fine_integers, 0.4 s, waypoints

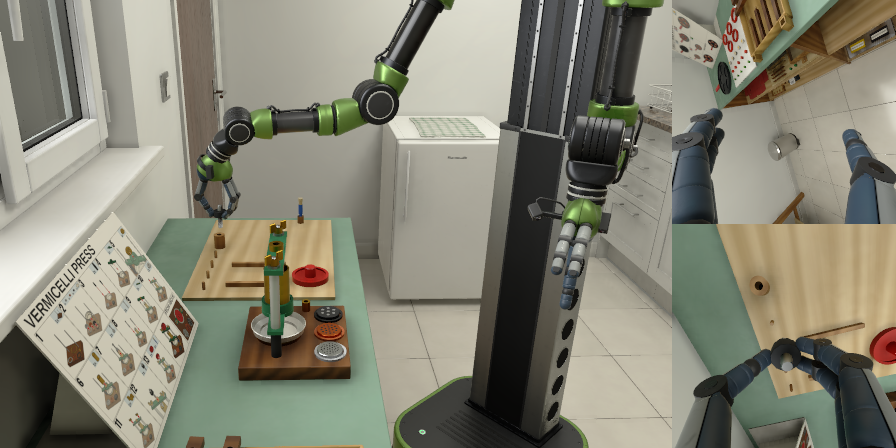R 561 -527 147, -3 2 -100, -66 75 3, 23, tips 0 -20 145, 12 21 147, -12 19 147. L 473 364 258, 67 24 -70, -66 -24 -71, 126, tips 0 75 145, 12 -74 147, -12 -74 147. Base. Camera 1292 731 683, -62 -69 -37, -74 67 1
56116,-52677,14744,10929,-29255,-402,2272,0,-2009,14511,1152,2074,14679,-1152,1872,14654,47349,36376,25796,-19854,13971,-5804,12610,0,7511,14546,1152,-7403,14656,-1152,-7392,14656,0,0,0

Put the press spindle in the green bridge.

63162,-38721,20518,13862,-27938,-639,775,0,-805,14112,1151,1025,14372,-1152,931,14358,47336,36376,25806,-19852,13969,-5819,12610,0,7511,14547,1151,-7407,14655,-1152,-7444,14680,-6,9,4
